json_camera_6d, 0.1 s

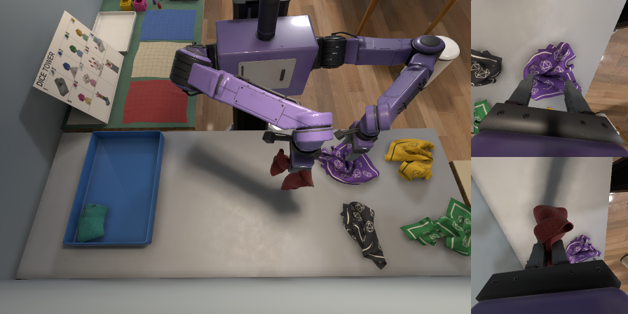R 168 24 723, 1 42 91, 5 -91 42, 15. L 417 -27 915, 1 42 91, 5 -91 41, 61. Base. Camera 1757, -1 -42 -91
{"right": {"position": [0.168, 0.024, 0.723], "rotation": [-0.999, -0.043, 0.028, 0.050, -0.908, 0.417], "gripper": 0.015}, "left": {"position": [0.417, -0.027, 0.915], "rotation": [-0.999, -0.038, 0.030, 0.047, -0.909, 0.415], "gripper": 0.061}, "base": [0.000, 0.000, 0.000]}

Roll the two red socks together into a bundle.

{"right": {"position": [0.155, 0.041, 0.761], "rotation": [-0.999, -0.041, 0.034, 0.051, -0.906, 0.421], "gripper": 0.012}, "left": {"position": [0.417, -0.028, 0.915], "rotation": [-0.999, -0.038, 0.030, 0.047, -0.909, 0.415], "gripper": 0.061}, "base": [0.000, 0.000, 0.000]}
